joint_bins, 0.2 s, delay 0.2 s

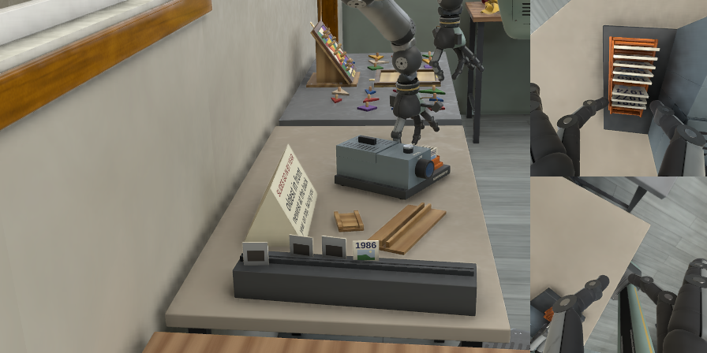R joints 104 84 -121 126 -75 -9 -94, 350 -412 192, 0 0 -100, -72 -70 0, 27, tips 0 -23 145, 23 99 132, 0 21 147, -23 103 129. L joints 84 2 -120 101 -56 -11 80, 370 -51 81, -2 -8 -100, 28 96 -8, 61, tips 0 57 144, 23 -103 128, 0 -22 146, -23 -103 128. Torso joints 845. Base. Camera -139 1845 702, 42 -84 -34, -90 -43 -6

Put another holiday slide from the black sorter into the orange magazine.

128 128 128 128 128 128 128 55 128 128 128 128 128 128 128 128 128 128 128 128 128 128 128 128 128 128 128 107 128 126 128 128 128 128 128 128 128 128 128 128 128 128 128 128
